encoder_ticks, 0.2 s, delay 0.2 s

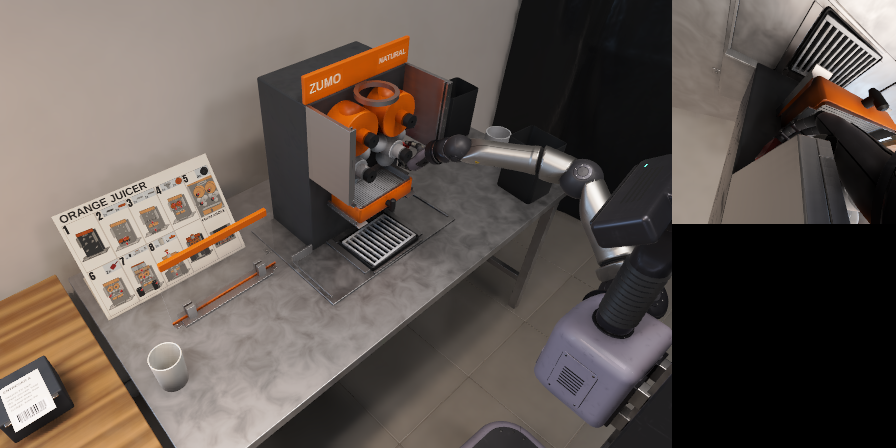R joints 121 29 51 65 99 28 66, 752 -168 979, 98 -18 -2, 7 50 -86, 21, tips 13 21 104, 20 55 105, 6 55 105, -9 36 47. Torso joints 606. Base. Camera -65 712 1775, 58 -45 -68, -61 -79 0
3422,2373,2626,2784,3177,2370,2802,21,13,21,104,20,55,105,6,55,105,-9,36,47,606,0,0,2048

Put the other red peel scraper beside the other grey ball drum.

3425,2375,2624,2790,3173,2367,2807,19,13,21,104,20,55,105,6,55,105,-9,36,47,606,0,0,2048
